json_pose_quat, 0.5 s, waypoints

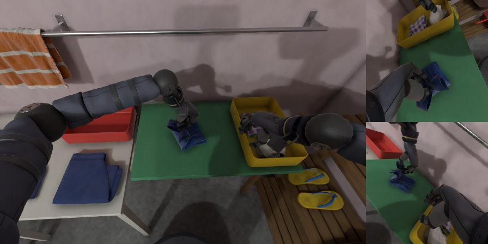R 436 -210 973, 10 13 -99, 91 38 14, 33, tips 15 23 124, 21 71 125, 4 71 125, -12 72 122, -28 74 110. L 525 2 910, -12 25 -96, -40 87 28, 5, tips 16 -39 123, 21 -59 125, 4 -59 125, -12 -54 122, -28 -56 109. Base. Head 0 50. Camera 127 0 1417, 64 0 -76, 0 -100 0
{"right": {"position": [0.436, -0.210, 0.973], "rotation": [0.004, 0.550, 0.832, 0.081], "gripper": 0.033, "thumb": [0.015, 0.023, 0.124], "index": [0.021, 0.071, 0.125], "middle": [0.004, 0.071, 0.125], "ring": [-0.012, 0.072, 0.122], "little": [-0.028, 0.074, 0.110]}, "left": {"position": [0.525, 0.002, 0.910], "rotation": [0.030, 0.213, -0.967, -0.137], "gripper": 0.005, "thumb": [0.016, -0.039, 0.123], "index": [0.021, -0.059, 0.125], "middle": [0.004, -0.059, 0.125], "ring": [-0.012, -0.054, 0.122], "little": [-0.028, -0.056, 0.109]}, "base": [0.000, 0.000, 0.000], "head": [0.000, 0.871]}

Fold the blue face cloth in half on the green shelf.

{"right": {"ring": [-0.012, 0.073, 0.122]}, "left": {"position": [0.539, -0.026, 0.896], "rotation": [0.052, 0.209, -0.948, -0.235], "gripper": 0.000, "thumb": [0.017, -0.055, 0.117], "index": [0.021, -0.049, 0.121], "middle": [0.004, -0.055, 0.123], "ring": [-0.012, -0.055, 0.122]}}
